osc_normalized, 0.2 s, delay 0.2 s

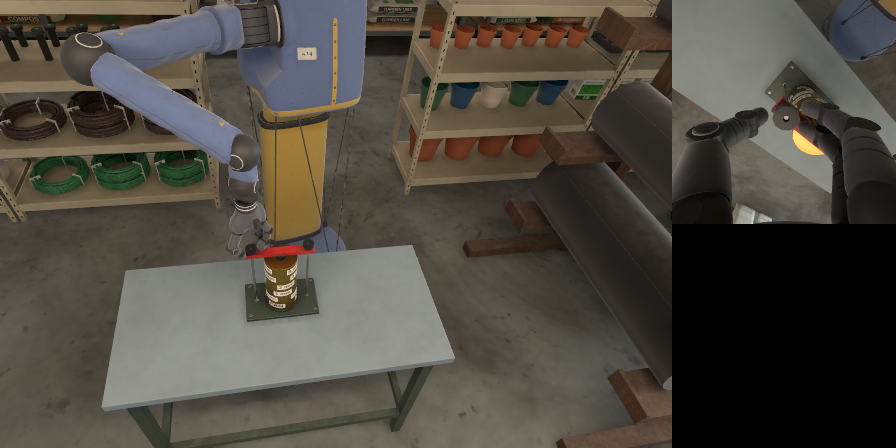R 671 -410 304, -1 0 -100, -44 90 0, 42, tips 0 -33 177, 15 31 178, -15 31 178. Base. Camera 1536 -563 1345, -61 31 -73, 37 92 8

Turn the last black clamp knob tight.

[0.002, 0.006, 0.003, 0.002, 0.003, 0.586, 0.45, 0.000, 0.000, 0.000, 0.000, 0.000, 0.000, 0.000, 0.000, 0.000, 0.000, 0.000, 0.000]
